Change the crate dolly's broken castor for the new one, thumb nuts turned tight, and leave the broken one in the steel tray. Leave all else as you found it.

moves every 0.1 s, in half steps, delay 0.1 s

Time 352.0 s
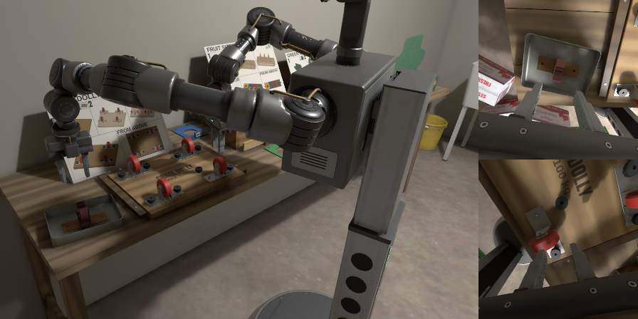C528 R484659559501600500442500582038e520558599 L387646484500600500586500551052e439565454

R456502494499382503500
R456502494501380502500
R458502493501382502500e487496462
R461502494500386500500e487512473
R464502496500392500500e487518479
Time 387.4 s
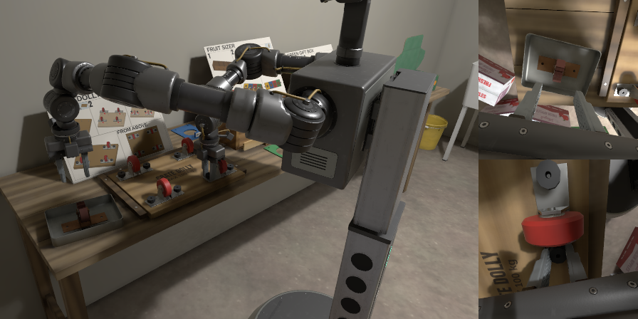C528 R478679544500600500575500434024e511586588 L387646484500600500586500551052e439565454

hold
hold
R501500502500504500500
R501500502500510500500
hold
hold
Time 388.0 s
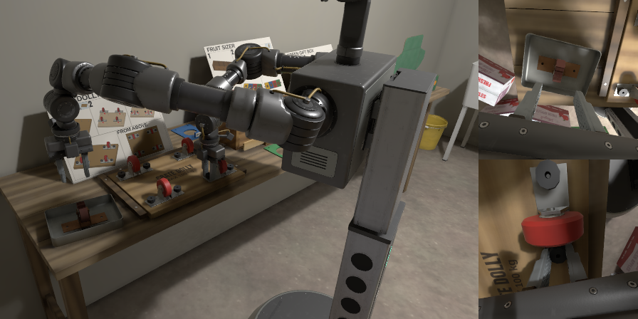C528 R478679544500600500574500433024e511586588 L387646484500600500586500551052e439565454

hold
R500500500500504500510
R500500500500504500507
hold
hold
hold
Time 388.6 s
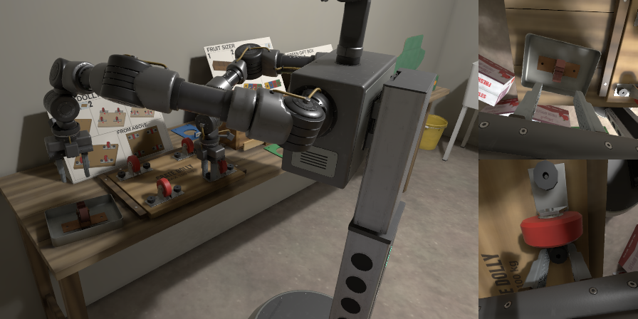C528 R478679544500600500573500431031e511586588 L387646484500600500586500551052e439565454

hold
R502488499
R502470499e498462501
R500444500e501438502
R500418500e504428505
R500400500e509410501
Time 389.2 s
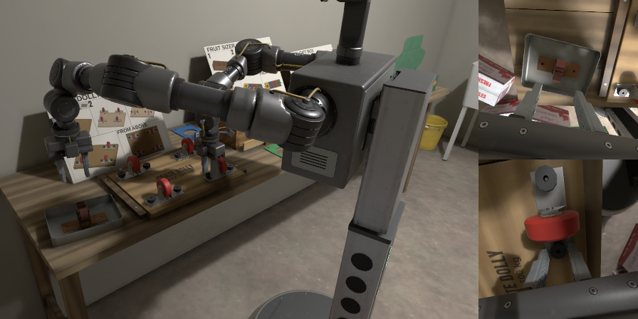C528 R478675544500600500572500431031e511580588 L387646484500600500586500551052e439565454

R503392501e513402501
R503392501e516406498
R500390500e522404495
R500398500e523406488
R500406500e523418488
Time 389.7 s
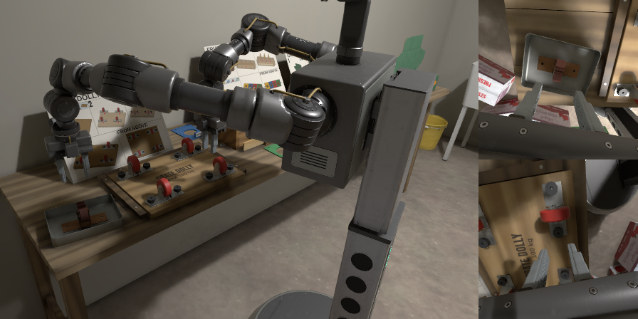C528 R478650544499600500572500431031e515559589 L387646484500600500586500551052e439565454

R500424500e521440493
R500446500
R500468500
R500486500
hold
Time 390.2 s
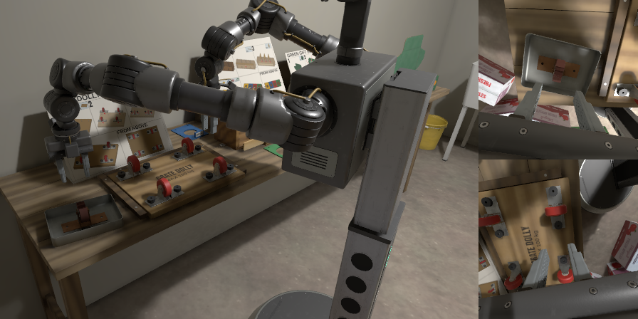C528 R478633544500600500572500431031e519545587 L387646484500600500586500551052e439565454

hold
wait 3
R501502502
hold
hold
hold
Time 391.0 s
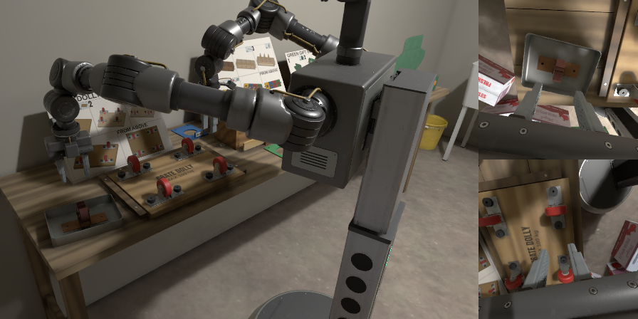C528 R478633544500600500572500431031e519545587 L387646484500600500586500551052e439565454

hold
hold
hold
hold
hold
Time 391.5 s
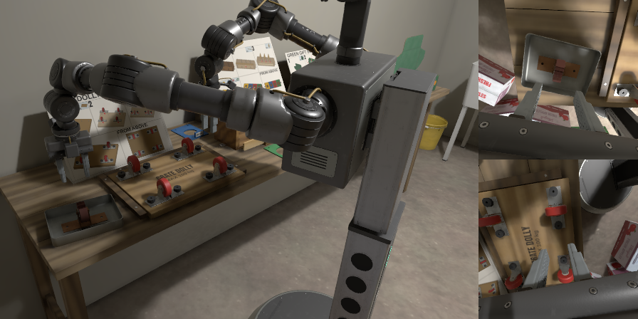C528 R478633544500600500572500431031e519545587 L387646484500600500586500551052e439565454

hold
hold
hold
hold
hold
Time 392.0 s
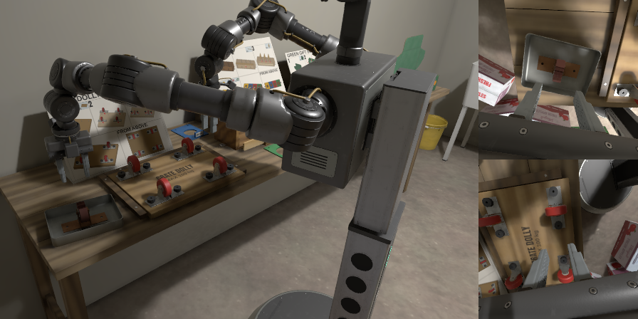C528 R478633544500600500572500431031e519545587 L387646484500600500586500551052e439565454

done
